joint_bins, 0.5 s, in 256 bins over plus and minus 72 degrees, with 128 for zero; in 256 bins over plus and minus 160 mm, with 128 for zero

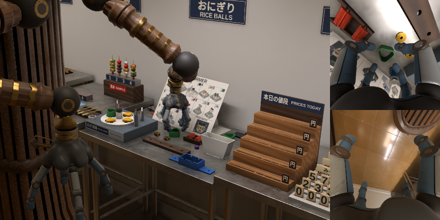R joints 107 84 -126 141 57 -73 2, 301 -445 240, 0 0 -100, 77 64 0, 195, tips 0 -110 179, 109 0 179, 0 109 179, -109 0 179. L joints 0 56 117 102 -49 -75 -48, 303 640 56, 0 0 -100, -37 -93 0, 79, tips 0 49 179, 49 0 179, 0 -49 179, -49 0 179. Torso joints 518. Base. Camera 875 -1433 883, -27 90 -33, 96 29 1

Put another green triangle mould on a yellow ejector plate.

128 128 128 128 128 128 128 255 128 128 128 128 128 128 128 128 128 128 128 128 129 126 129 125 129 130 129 90 128 125 128 124 128 128 128 133 129 131 128 128 128 128 128 128
